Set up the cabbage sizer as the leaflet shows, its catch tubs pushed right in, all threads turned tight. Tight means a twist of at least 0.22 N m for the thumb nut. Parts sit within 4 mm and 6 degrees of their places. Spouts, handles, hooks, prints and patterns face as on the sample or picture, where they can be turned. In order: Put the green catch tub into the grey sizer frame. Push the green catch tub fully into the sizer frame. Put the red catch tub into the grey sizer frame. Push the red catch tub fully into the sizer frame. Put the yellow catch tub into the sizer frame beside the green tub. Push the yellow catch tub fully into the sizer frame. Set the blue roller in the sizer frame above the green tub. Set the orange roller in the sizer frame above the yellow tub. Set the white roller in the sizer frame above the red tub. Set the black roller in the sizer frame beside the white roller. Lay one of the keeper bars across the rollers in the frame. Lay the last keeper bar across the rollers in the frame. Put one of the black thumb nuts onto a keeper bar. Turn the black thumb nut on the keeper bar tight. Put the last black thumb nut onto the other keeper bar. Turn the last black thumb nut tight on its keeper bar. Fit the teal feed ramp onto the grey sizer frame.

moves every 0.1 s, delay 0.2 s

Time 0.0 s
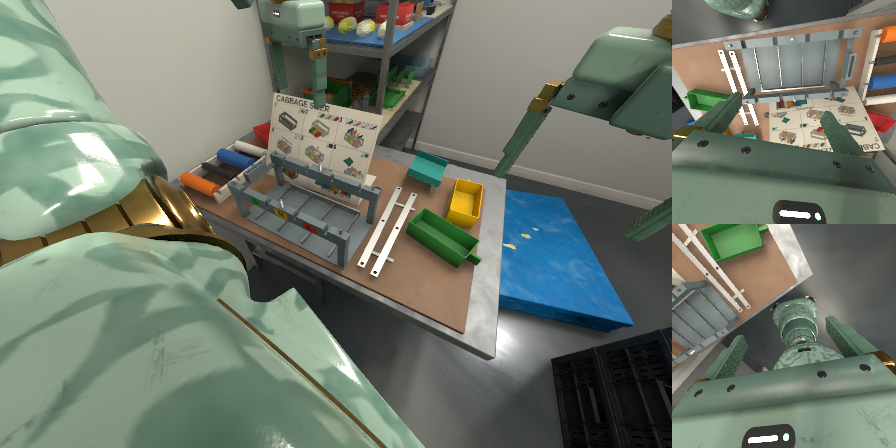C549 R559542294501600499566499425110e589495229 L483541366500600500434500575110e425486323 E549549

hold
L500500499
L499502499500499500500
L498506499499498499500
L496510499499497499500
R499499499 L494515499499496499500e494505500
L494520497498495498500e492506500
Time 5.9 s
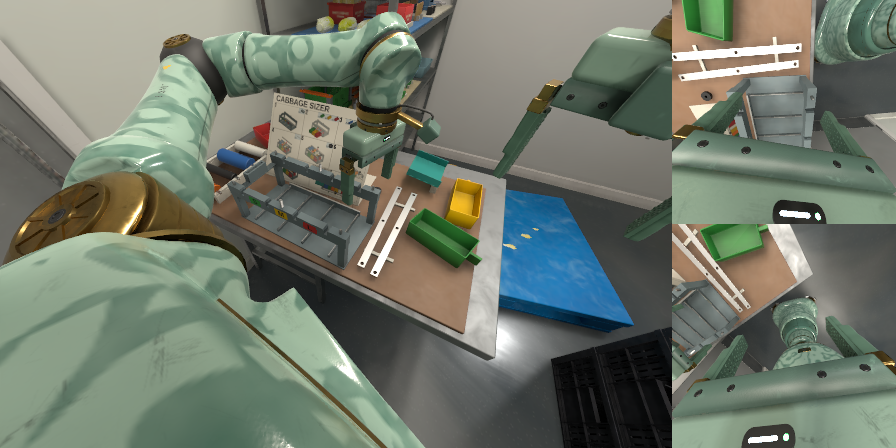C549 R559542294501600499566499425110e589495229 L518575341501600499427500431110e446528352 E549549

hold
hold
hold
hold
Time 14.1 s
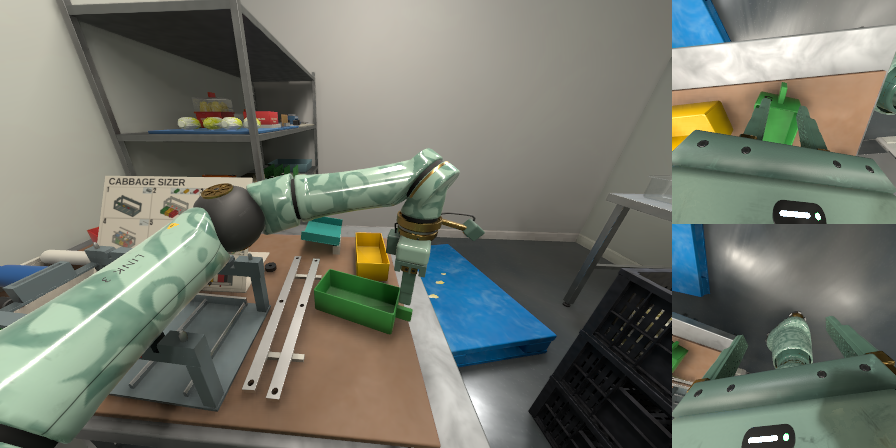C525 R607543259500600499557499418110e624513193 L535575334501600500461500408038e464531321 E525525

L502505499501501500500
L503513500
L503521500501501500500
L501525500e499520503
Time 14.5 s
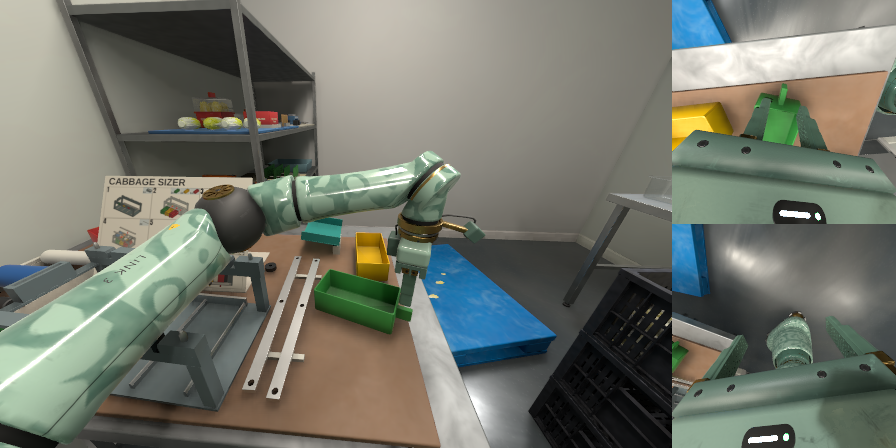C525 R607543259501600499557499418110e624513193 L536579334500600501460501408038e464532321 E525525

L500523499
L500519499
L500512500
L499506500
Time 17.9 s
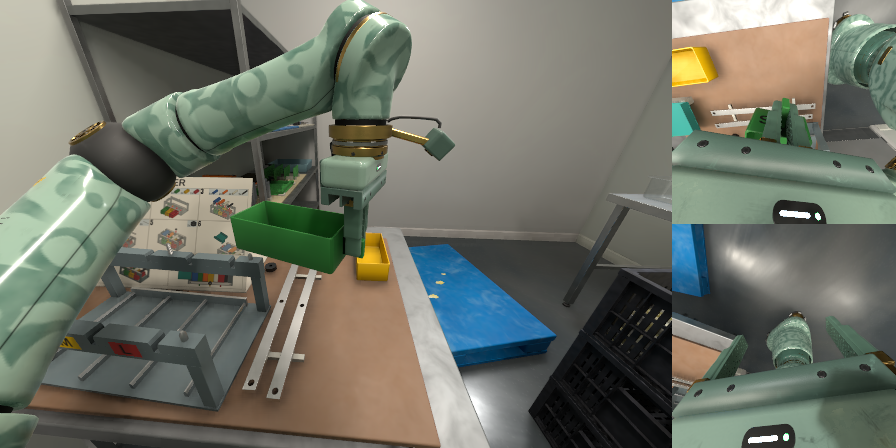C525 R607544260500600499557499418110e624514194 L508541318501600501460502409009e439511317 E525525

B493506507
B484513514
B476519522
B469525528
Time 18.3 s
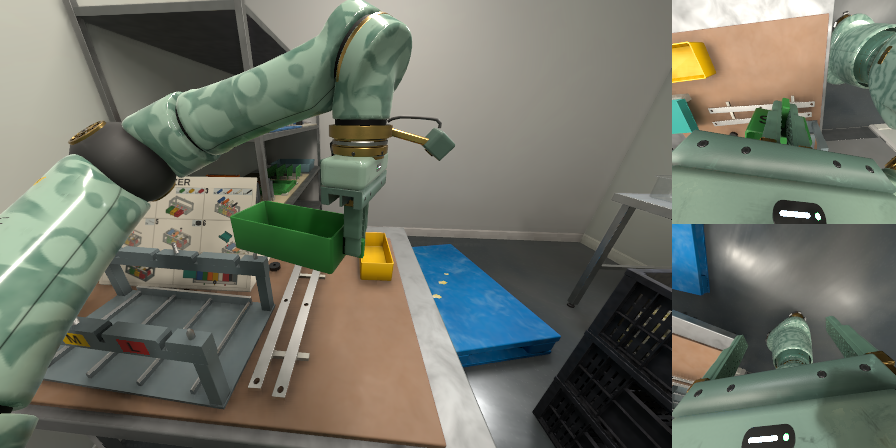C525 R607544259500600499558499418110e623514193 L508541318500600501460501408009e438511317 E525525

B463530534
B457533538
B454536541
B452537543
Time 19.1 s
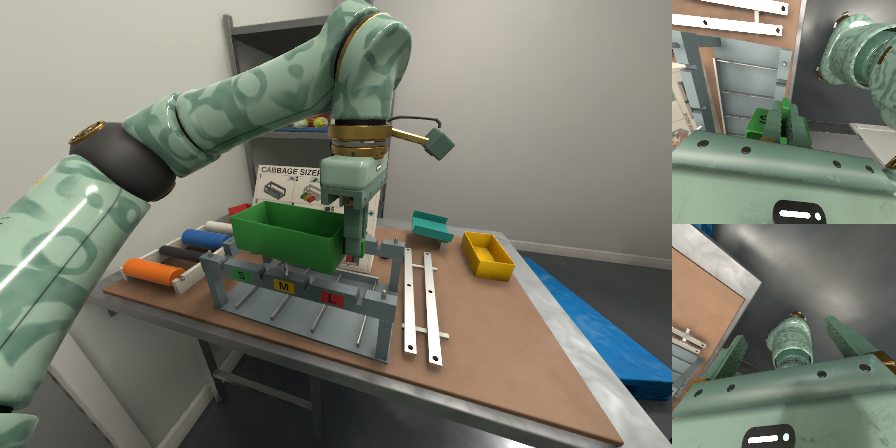C525 R607544260501600499557499418110e624514194 L508541318501600501460502408009e439512317 E525525

B467525529
B475520523
B483514516
B492507508
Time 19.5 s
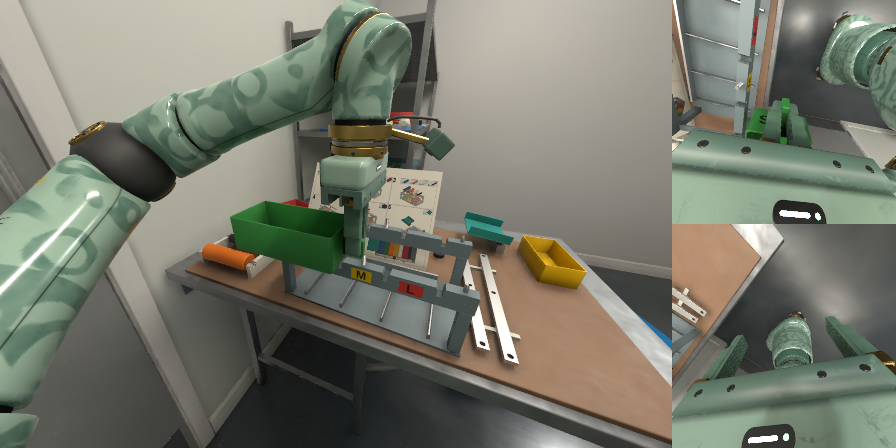C525 R607543260501600499557499418110e625514194 L508541318501600502460502409009e440512318 E525525

hold
hold
hold
hold
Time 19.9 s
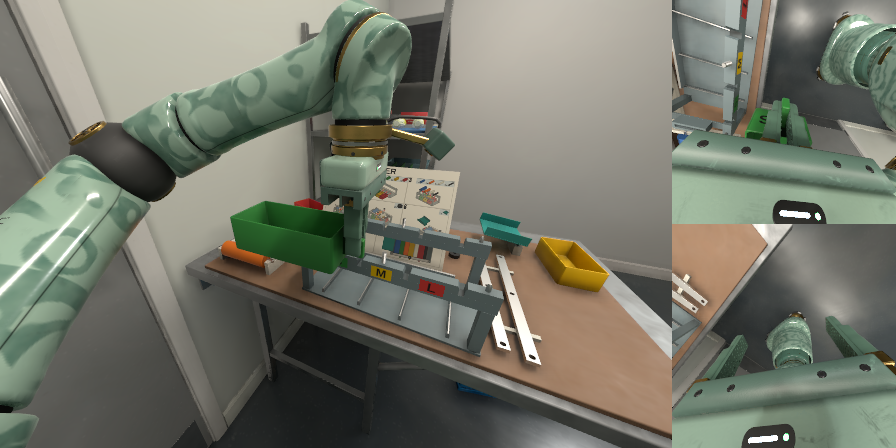C525 R607544259500600499557499418110e624514194 L508541318501600501460502409009e439512317 E525525

hold
hold
L500500498500501500500
L499502493500505500500
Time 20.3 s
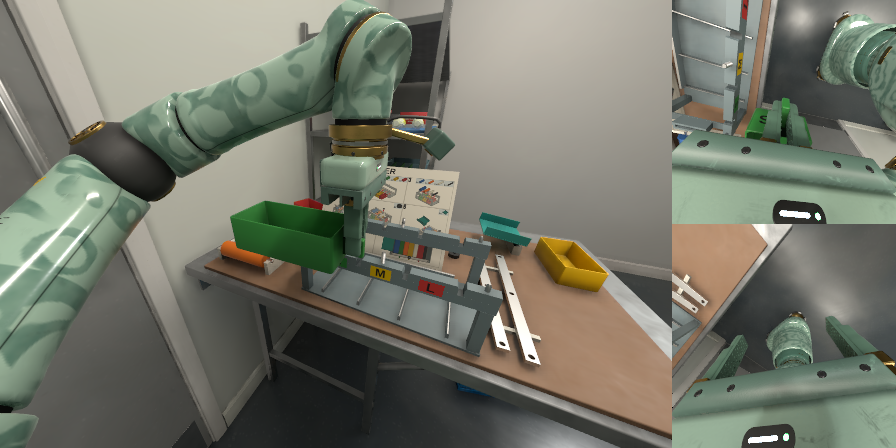C525 R607544260501600499557499418110e624514194 L508541318501600501460502409009e439512317 E525525

L497506487500510500500
L495512478500517501500
L493517471500523501500
L491522468500528501500
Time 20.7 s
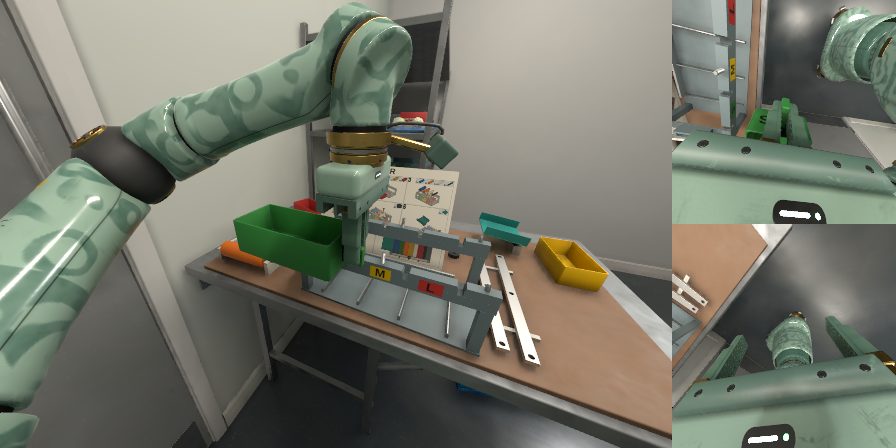C525 R607544260500600499557499418110e624514194 L507545311501600502442502418009e438513318 E525525

L488524469500530500500
L485526472500531501500
L482527477500531501500
L480528483499530501500
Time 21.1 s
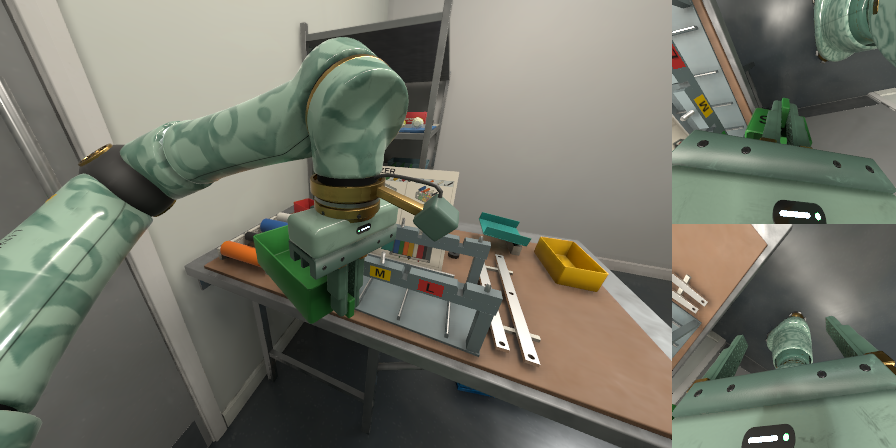C525 R607544260500600499557499418110e624514194 L502555300501600502415502447009e435519320 E525525

L478528489499530501500
L476529496500530501500
L475529501500530501500
L474527507500530500500
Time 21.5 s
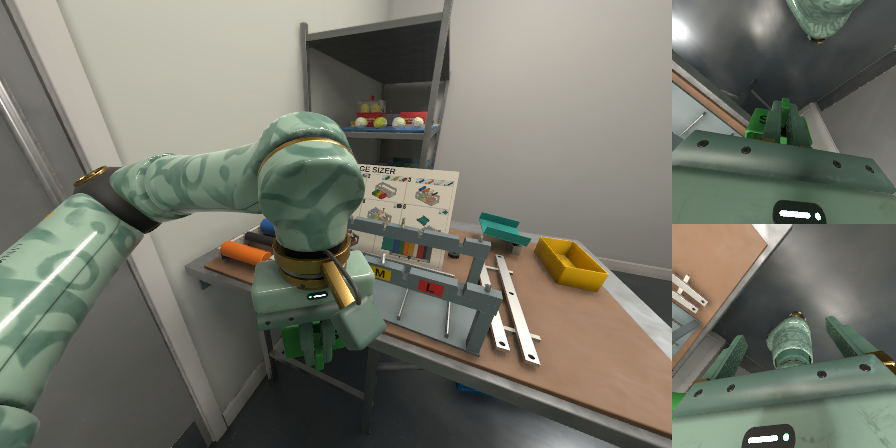C525 R607544260500600499557499418110e624514194 L493568295501600501400501490009e427526321 E525525

L475525512500529500500
L479520513501524501500
L483515512501518501500
L489509509501512500500
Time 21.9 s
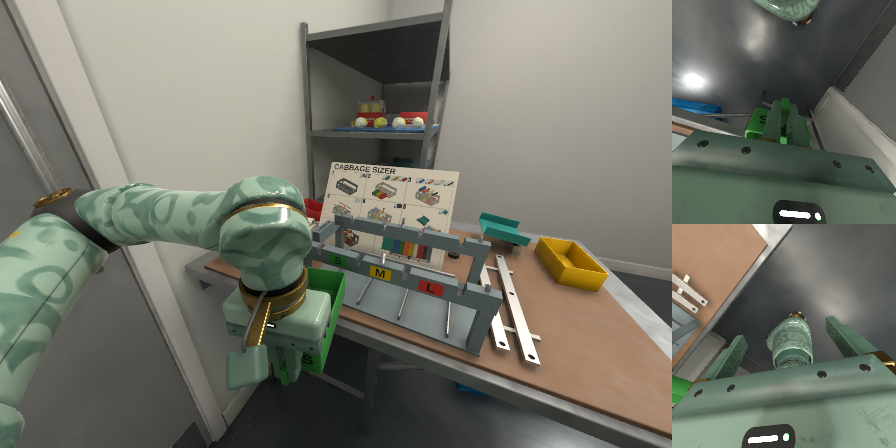C525 R607544259500600499557499418110e624514194 L483579299501600501405501532009e413532318 E525525

L493505505500508500500
L496503503501505500500
L498501502501502500500
hold
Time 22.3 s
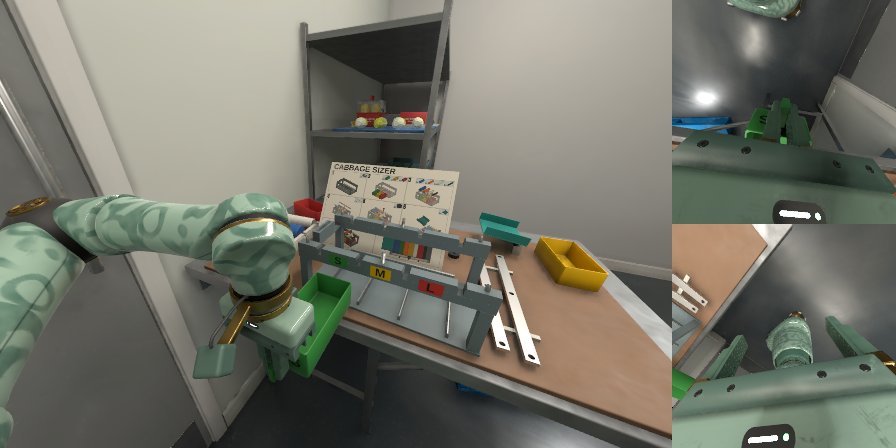C525 R607544259500600499557499418110e624514194 L480582302501600501411500545009e408534316 E525525

hold
L500499500
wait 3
L502500504500502499500
L504500510
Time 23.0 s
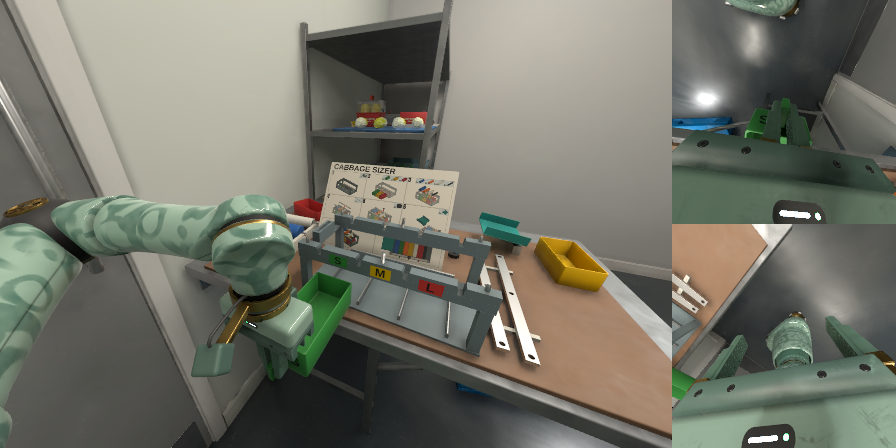C525 R607544260501600499557499418110e624514194 L479582303501600501411500545009e408534316 E525525

L506501514500502499500
L508502515
L508505513501501500500
L506508511
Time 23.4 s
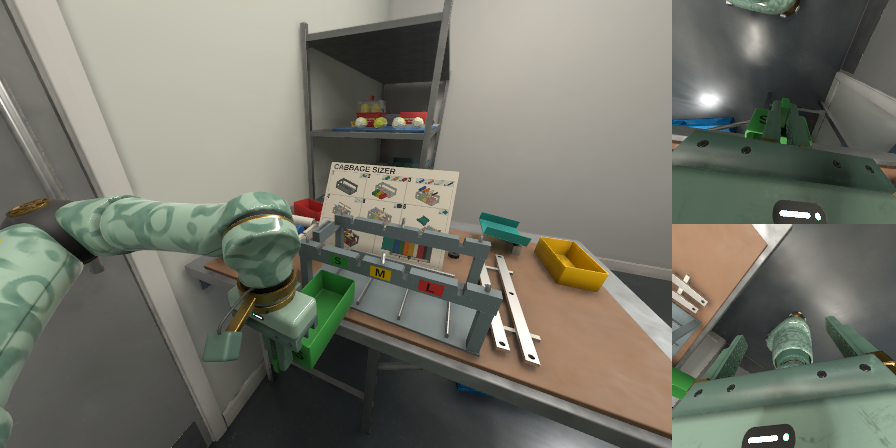C525 R607544260501600499557499418110e624514194 L481583307502600500412501548009e409534317 E525525

L506508512
L506506512500498500500
L506504512498497501500
L506503512498497502500
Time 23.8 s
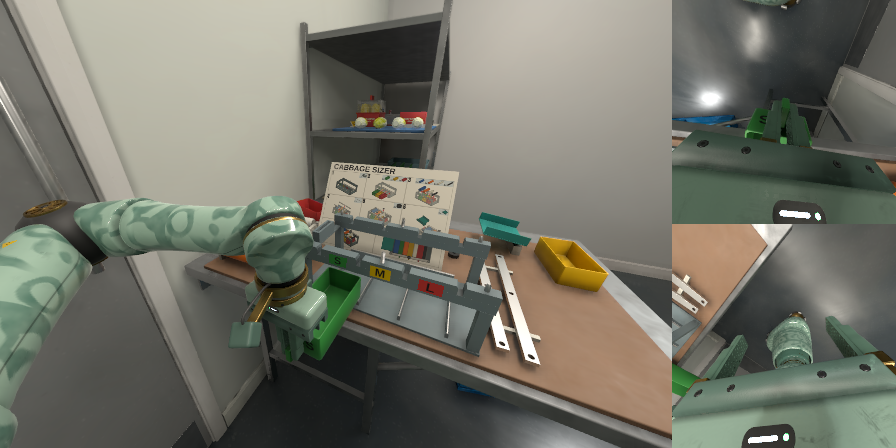C525 R607544260501600499557499418110e624514194 L485586313503600503412501548009e411535318 E525525

L507501513499498501500
L506500513500498500500
L504500508
L501499504501498500500
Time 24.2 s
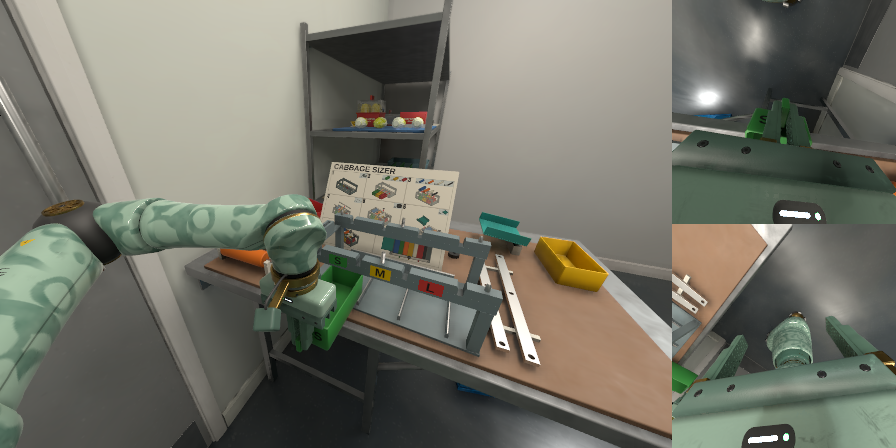C525 R607544260501600499557499418110e624514194 L487587319501600500411501545009e415536319 E525525

L500499501
hold
L499499501
L502500506501500500500
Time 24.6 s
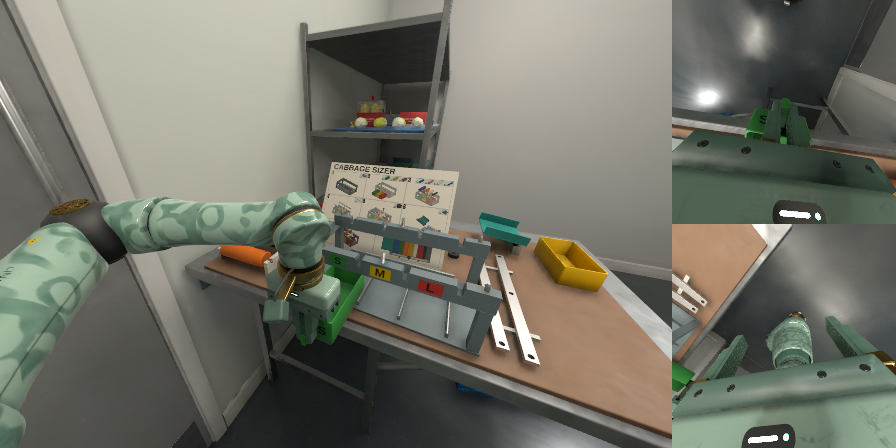C525 R607544260501600499557499418110e624514194 L488587320501600500411501545009e415536320 E525525

L505500512501501500500
L508501516500501500500
L510501519
L511501521
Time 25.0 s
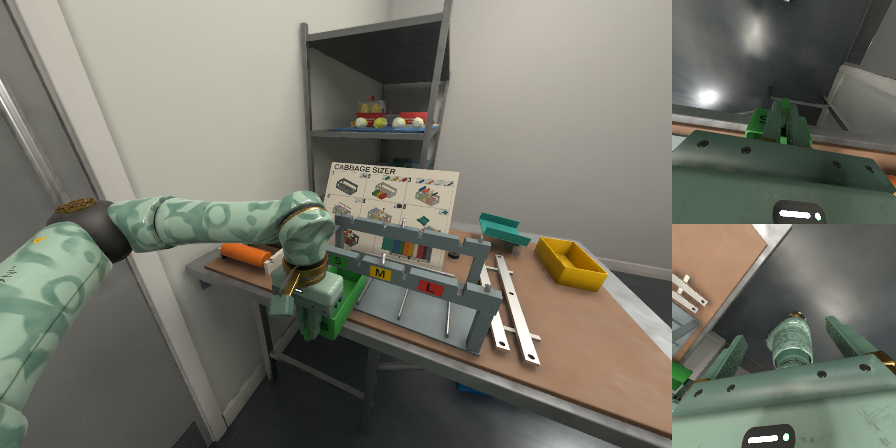C525 R607544260501600499557499418110e624514194 L490587325501600500411500546009e418535321 E525525

L511501522499500500500
L509501518
L507501512499500500513
L503501506
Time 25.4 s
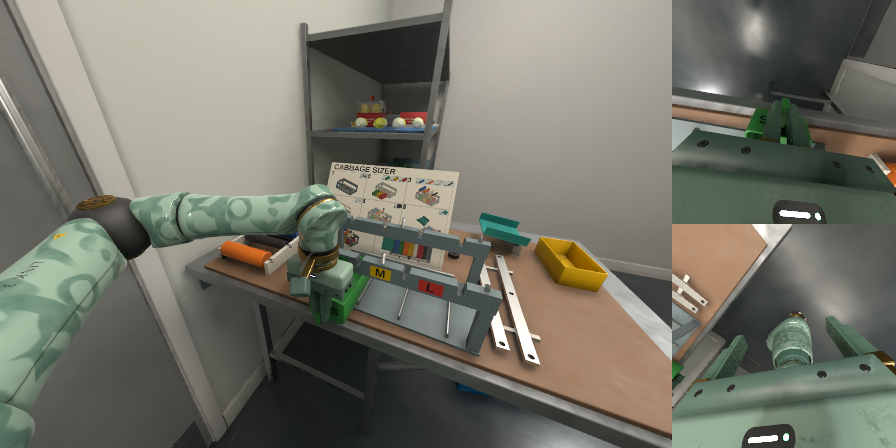C525 R607544260501600499557499418110e624514194 L495587333501600500411500546009e422535322 E525525

hold
hold
L500499499501500500500
L500499500507500496500
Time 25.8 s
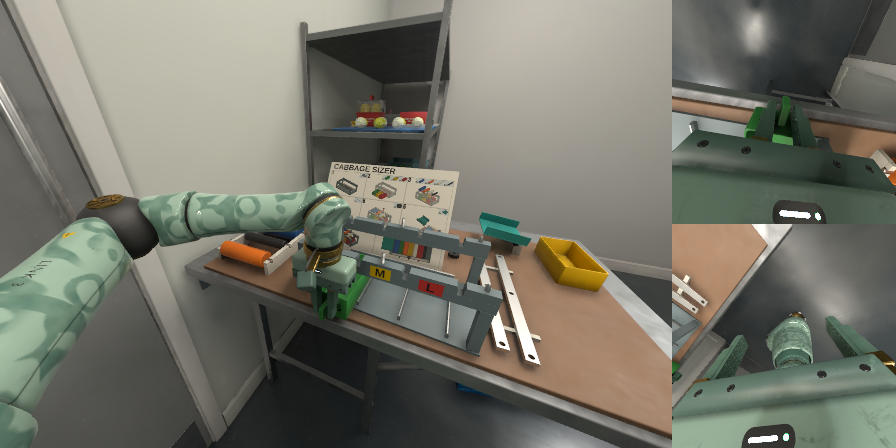C525 R607544259501600499557499418110e624514194 L496588335501600500411501546022e424535322 E525525

L501499500515500492500
L500499501521500489500
L500499502525500487500
L501499502526500486500e476513492
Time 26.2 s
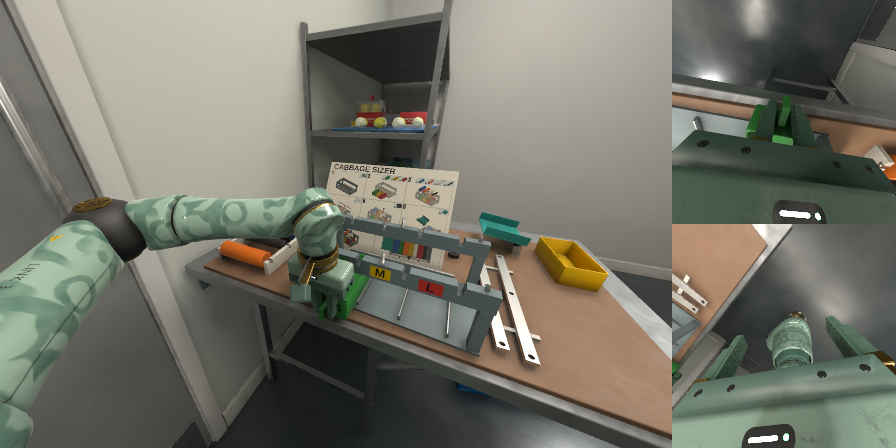C525 R607544260500600499557499418110e624514194 L496587335510598519411500546022e418536321 E525525

L501498501525500487500
L501498500520500489500
L501498500514500492478
L500499500507500496500
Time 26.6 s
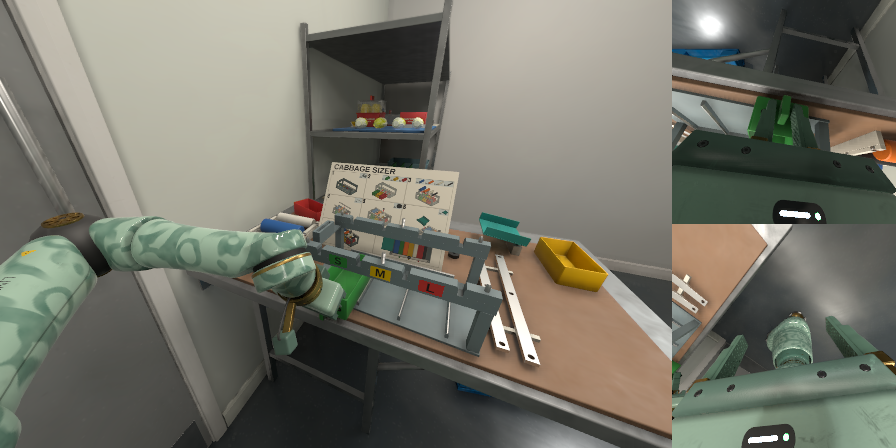C525 R607544260500600499557499418110e624514194 L496587336527581551411501546022e409541318 E525525

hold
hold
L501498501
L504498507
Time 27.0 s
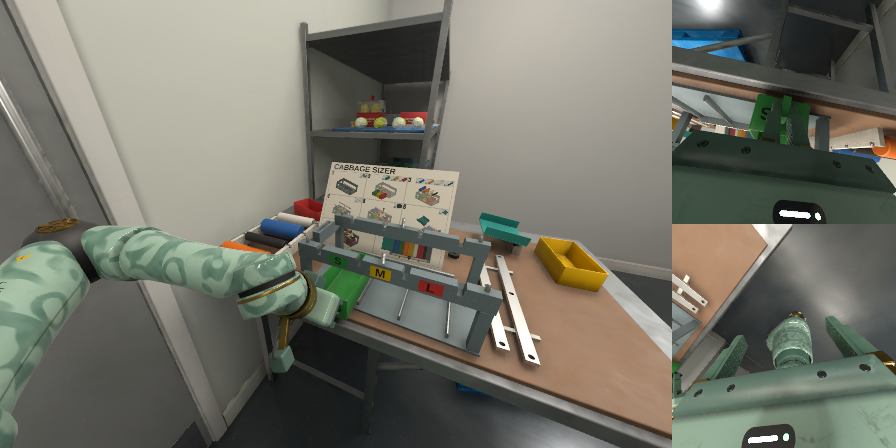C525 R607544260500600499557499418110e624514194 L496587336530578555411501546009e408542317 E525525

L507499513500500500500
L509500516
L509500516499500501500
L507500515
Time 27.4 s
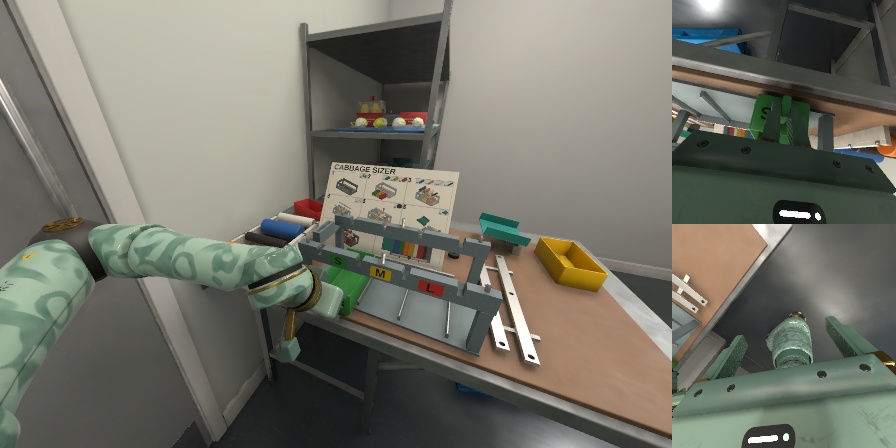C525 R607544260501600499557499418110e624514194 L499587341529578555411501546011e410542318 E525525

L506500513
L506501511
L506501511
L505501509499500500500
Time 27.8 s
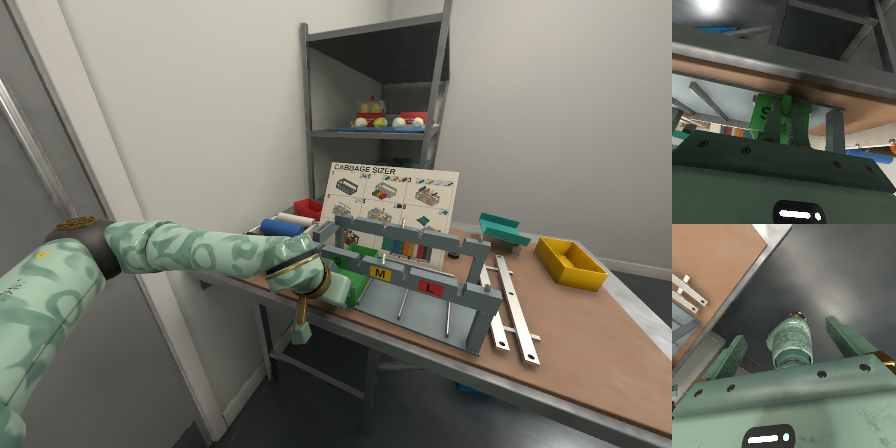C525 R607544260501600499557499418110e624514194 L502587346529579555411501546009e413542320 E525525

L504501507
hold
hold
L500501500
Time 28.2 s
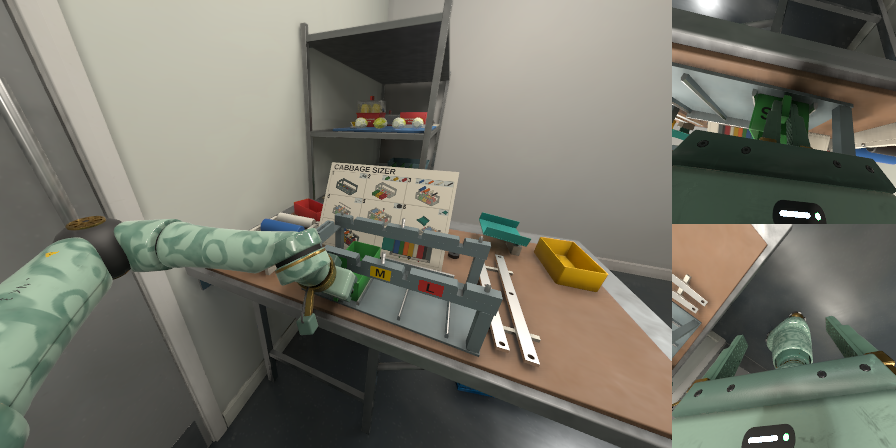C525 R607544260501600499557499418110e624514194 L503587349529579555411501546009e415542320 E525525

hold
hold
L501501502
L502501503
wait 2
L501501502499500500517
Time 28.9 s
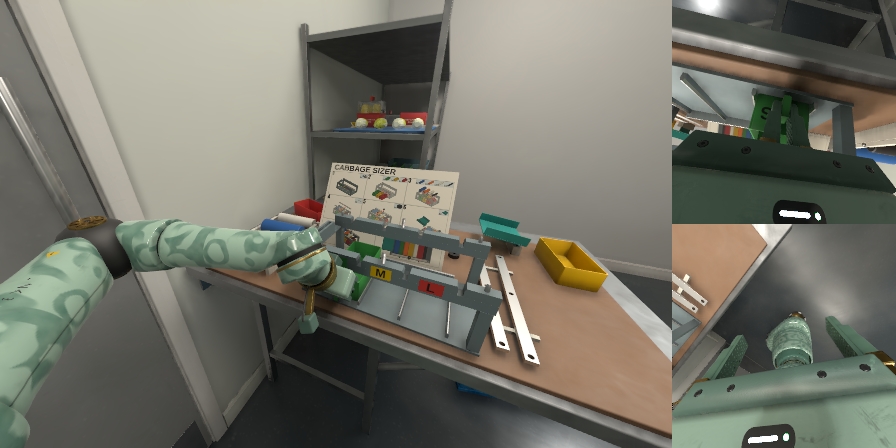C525 R607544260501600500557499418110e625514194 L504587350529579555411501546009e415542321 E525525

L501500501
hold
L500498500
L496496495
L492494487
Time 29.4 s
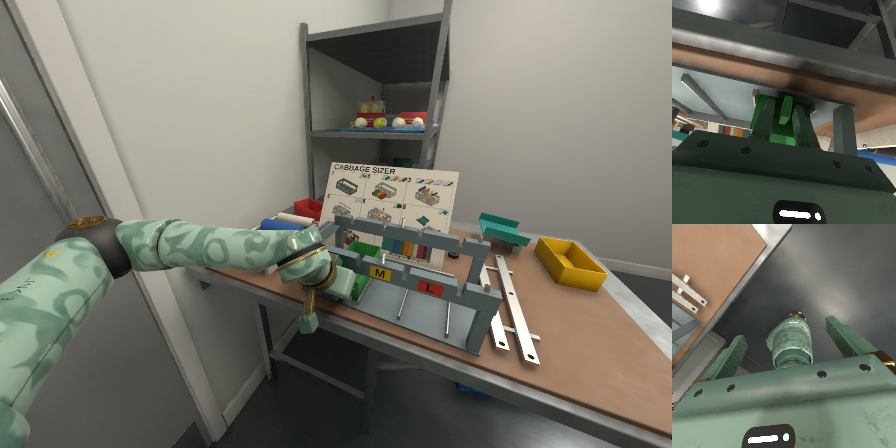C525 R607544260501600499557499418110e624514194 L503587349529579554411501546026e415542320 E525525

L488487476
L485479469
L485468471
L487459475
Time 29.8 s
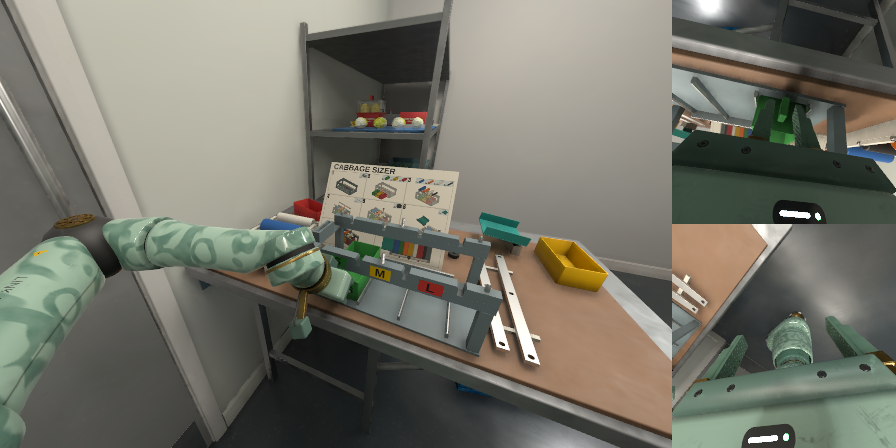C525 R607544260500600499557499418110e624514194 L500583342529579554411501546026e410539318 E525525

L490454479
L491452482
L492453484
L493457486
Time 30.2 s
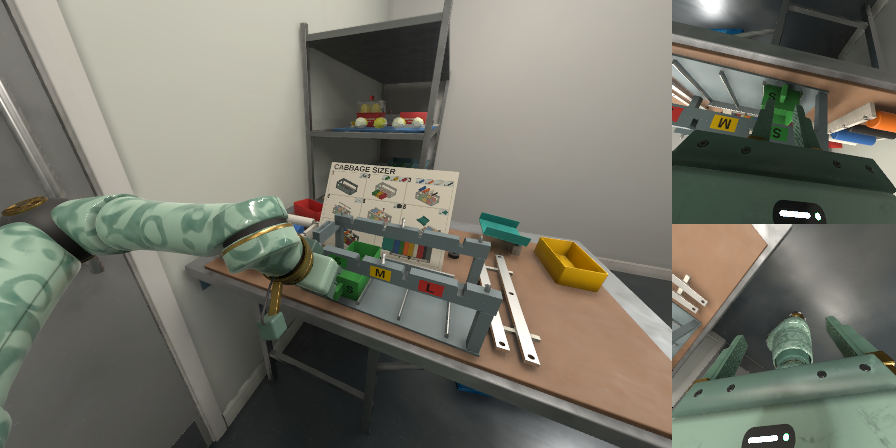C525 R607544260500600499557499418110e624514194 L495565332529579554411501546026e407529315 E525525

L495467489
L497477492
L498488496
hold
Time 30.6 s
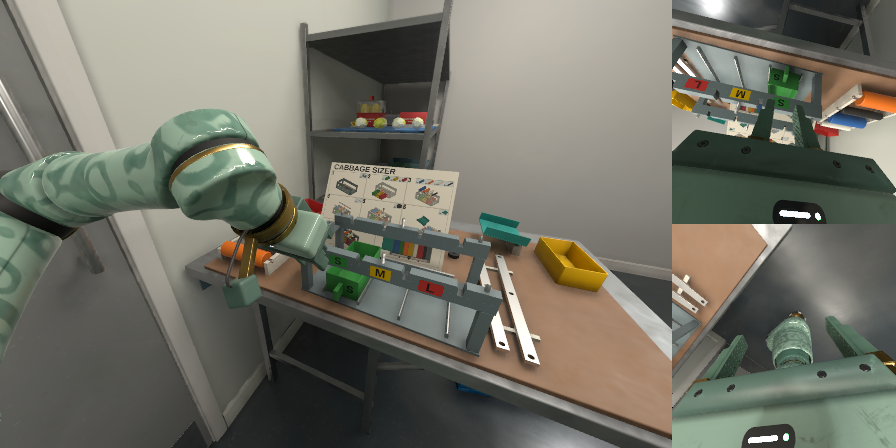C525 R607544260501600499557499418110e624514194 L492549327529579554411501546026e407522312 E525525

hold
hold
hold
B502501499
B504503497
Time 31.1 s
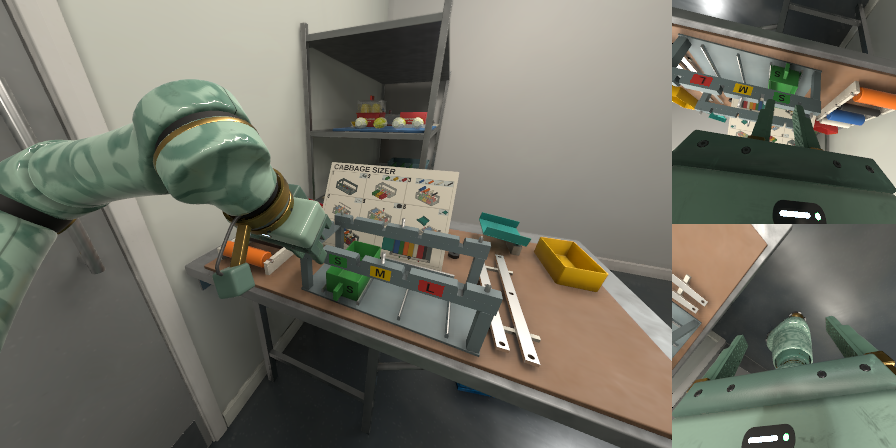C525 R607544260501600499557499418110e624514194 L492548326529579554411501546026e407522312 E525525

B506504496
B508505495
B510506494
B512508492
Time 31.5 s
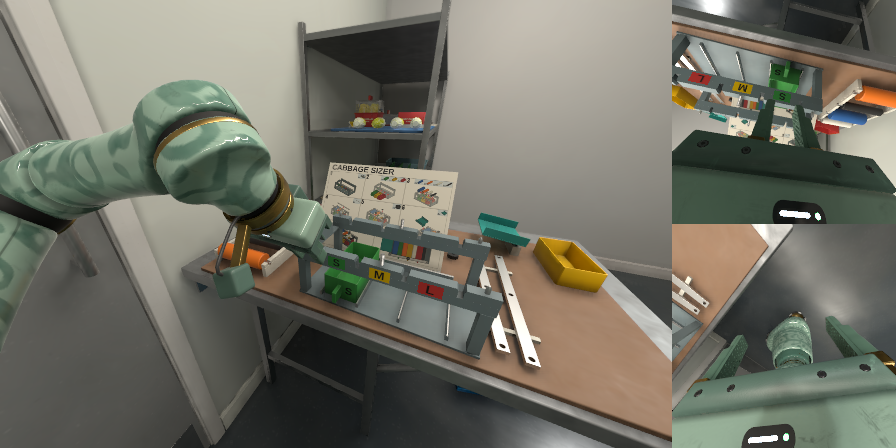C525 R607544260501600499557499418110e624514194 L492548326529579554411501546026e407522312 E525525

B514509491
B515510490
B516511489
B518512488
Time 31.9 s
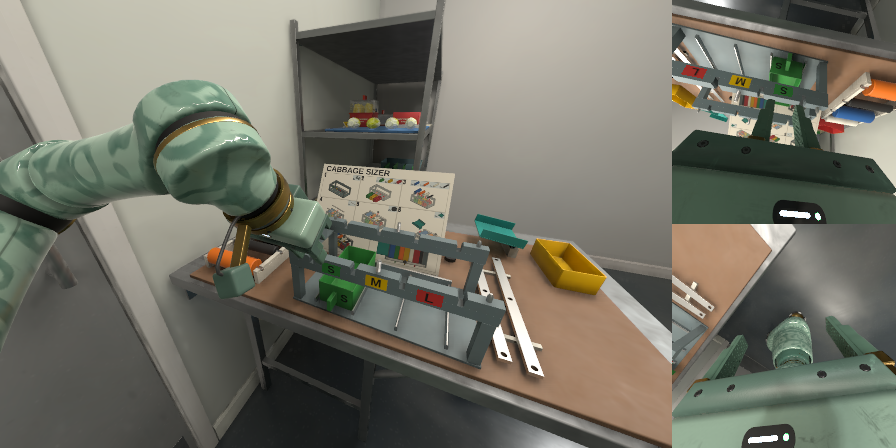C525 R607544260501600499557499418110e624514194 L492548326529579554411501546026e407522312 E525525

B520513487
B522513486
B522514485
B523515485
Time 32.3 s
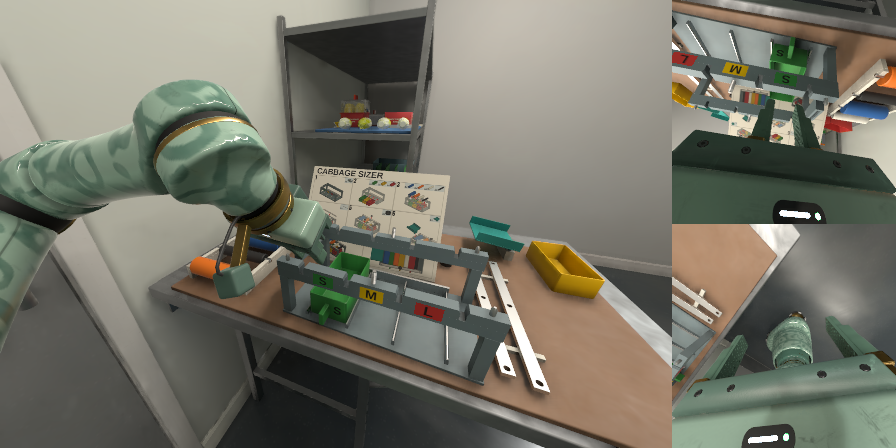C525 R607544260501600499557499418110e624514194 L492548326529579554411501546026e407522312 E525525

B524516484
B525516484
B525516483
B525516483
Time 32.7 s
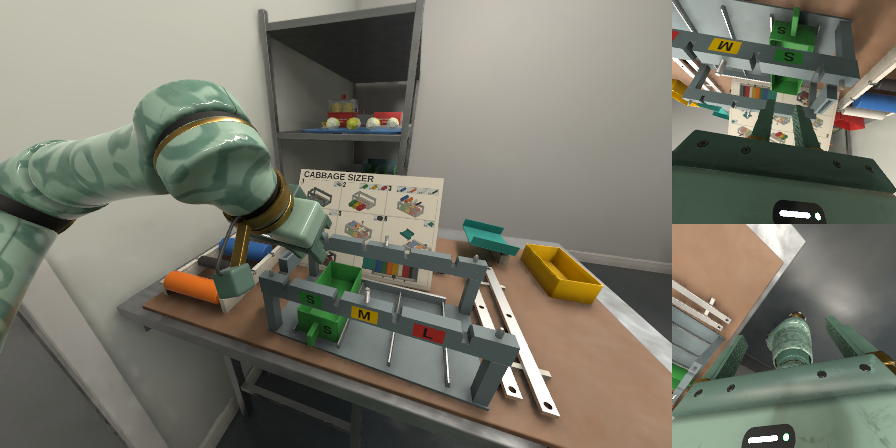C525 R607544260501600499557499418110e624514194 L492548326529579554411501546026e407522312 E525525

B526516483
B526516483
B525516483
B525516484
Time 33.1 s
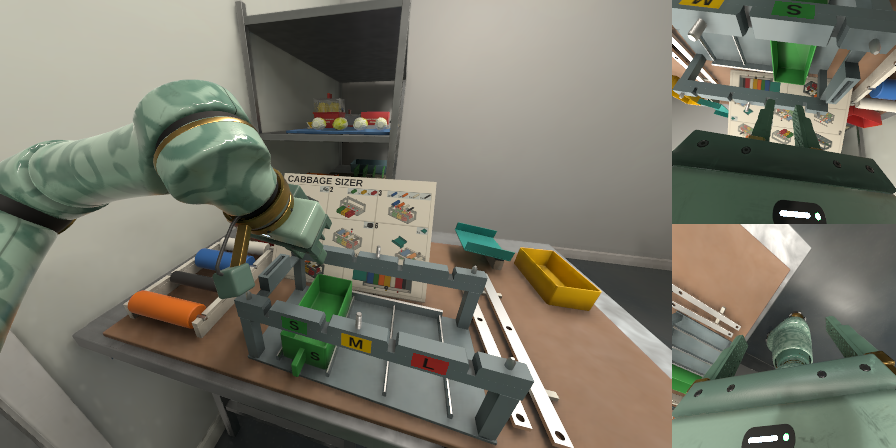C525 R607544260501600499557499418110e624514194 L492548326529579554411501546026e407522312 E525525

L500499499501500500500 B525516484
L500500500 B524516484
B523515484
B522514485
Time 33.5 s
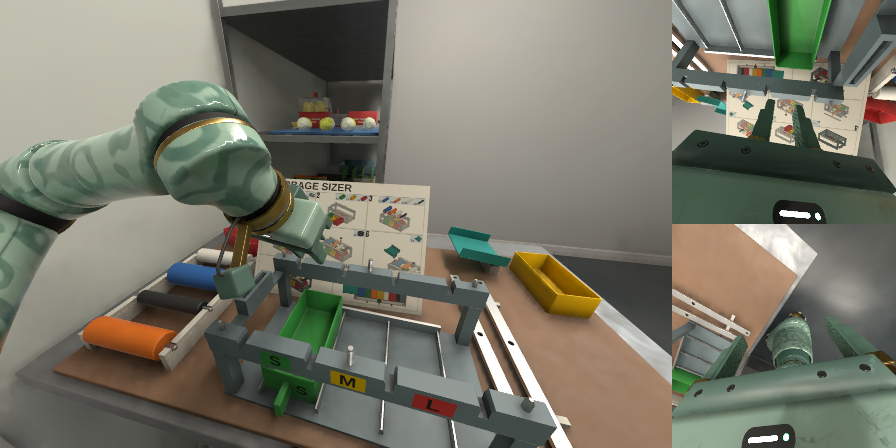C525 R607544260501600499557499418110e624514194 L492548326529579554411501546026e407521312 E525525

B521514486
B520513487
B519512488
B517511489
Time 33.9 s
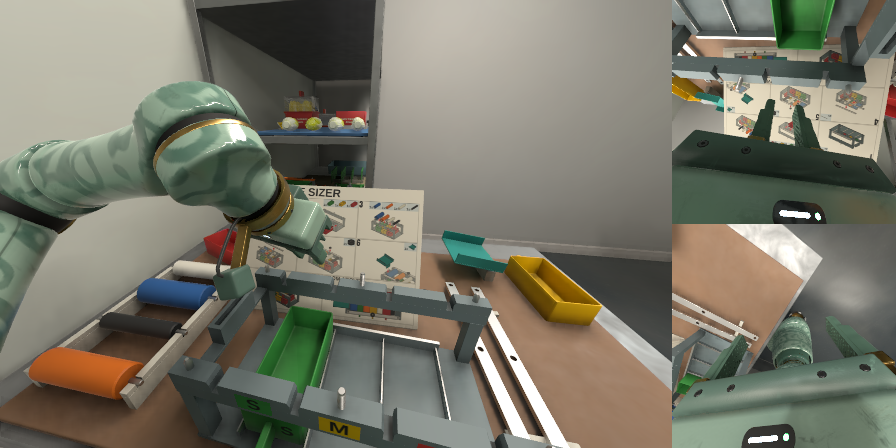C525 R607544260501600499557499418110e624514194 L492548326529579554411501546026e407521312 E525525

L500499499 B515510490
B513508491
B512507492
B510507494
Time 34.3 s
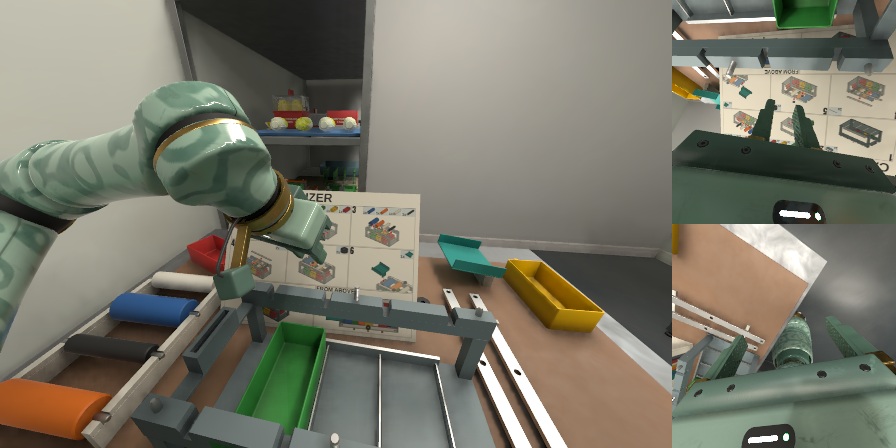C525 R607544260501600499557499418110e624514194 L492548326529579554411501546026e407521312 E525525

B508506495
B506504496
B504502497
hold
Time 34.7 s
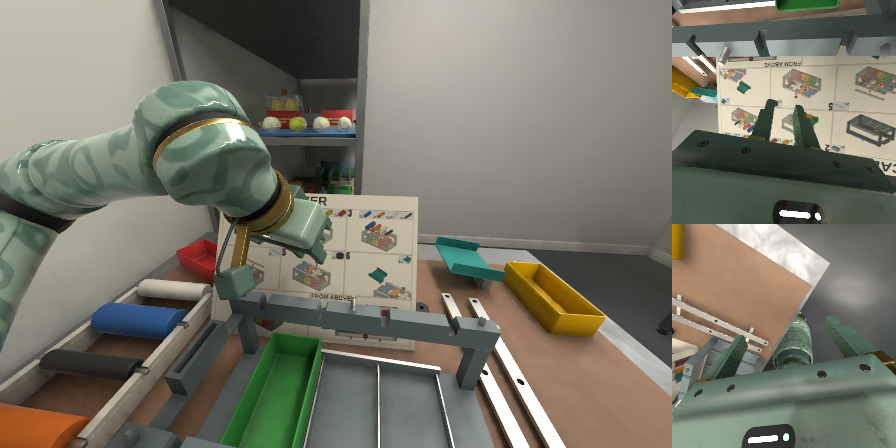C525 R607544260501600499557499418110e625514194 L492548326529579554411501546026e407521312 E525525

hold
hold
L493496503498495501540
L486492508495488502540
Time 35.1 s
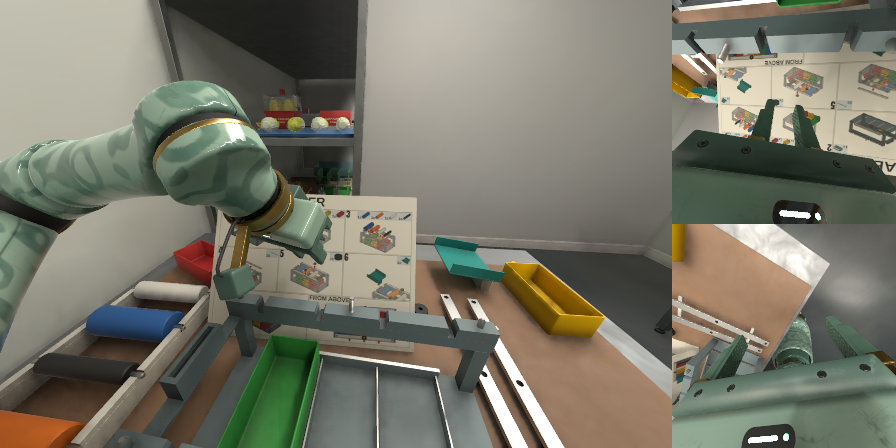C525 R607544260501600499557499418110e624514194 L492548326529579554411501546026e407521312 E525525

L477487513492480503540
L469483517489474503540
L465480519487470502533
L463479520486468501500
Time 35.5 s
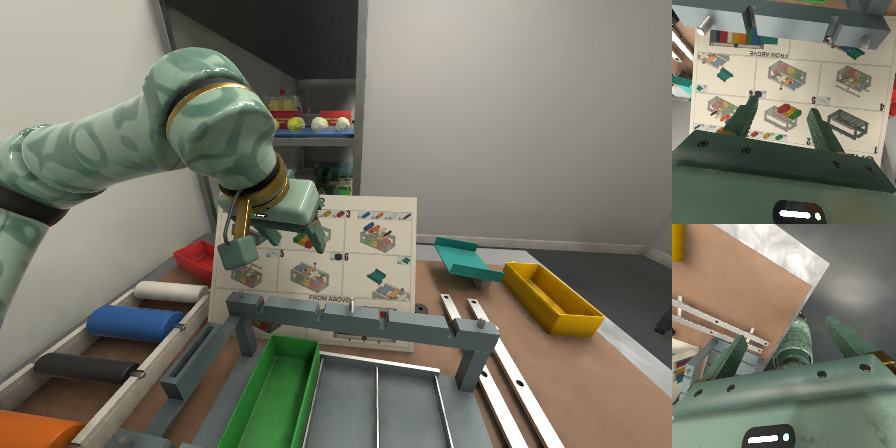C525 R607544260501600499557499418110e624514194 L482543332512586550402502521098e407517310 E525525

L462478520486466500500
L463477520486466498500
L465477520486467496500
L465479520487467495500
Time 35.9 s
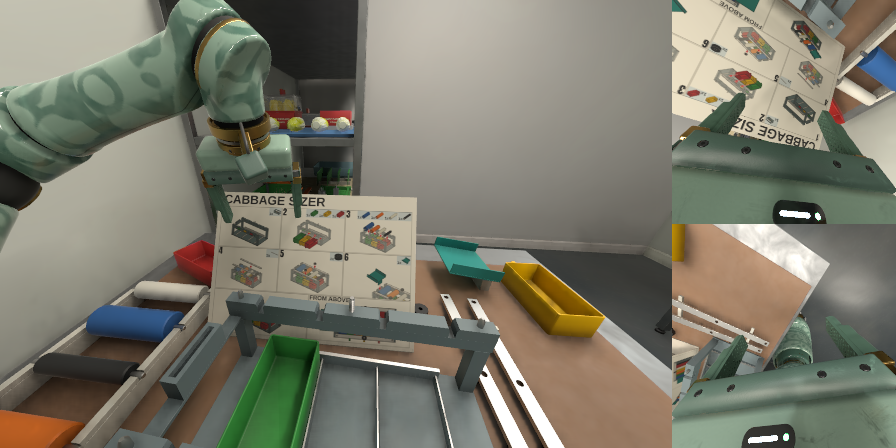C525 R607544260501600499557499418110e624514194 L465532342492596528406502466102e406510306 E525525

L464483521488467494500
L463488523489467492500
L462497525491469491500
L460507527493474492500
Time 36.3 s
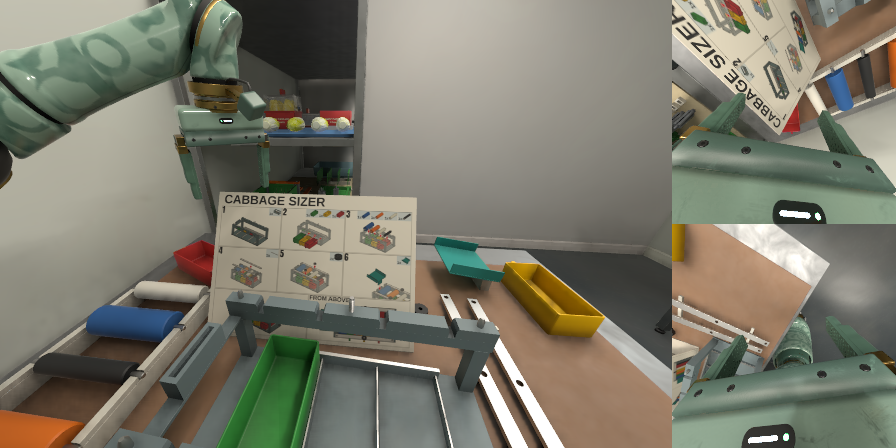C525 R607544260500600499557499418110e624514194 L451526350494599508429501430102e406505303 E525525

L460519528496485496500
L461529527499495499500
L464536525
L466540523
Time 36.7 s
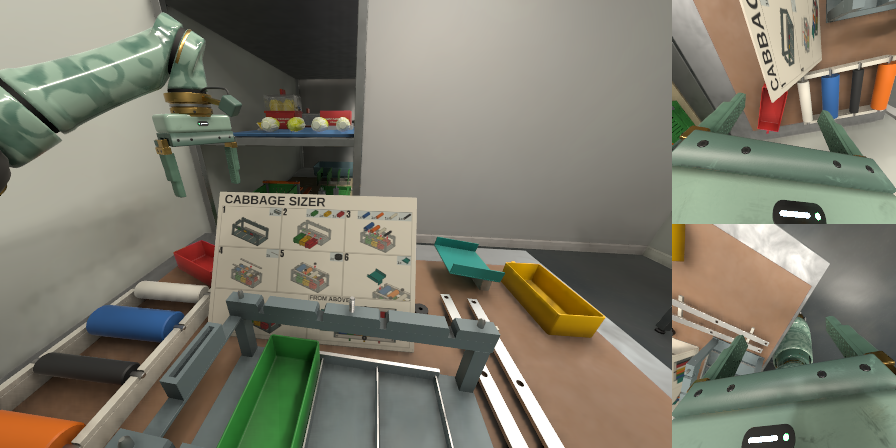C525 R607544260500600499557499418110e624514194 L435533361501600500448501415102e403510304 E525525

L467541522
L467541522
L468540523
L468540523
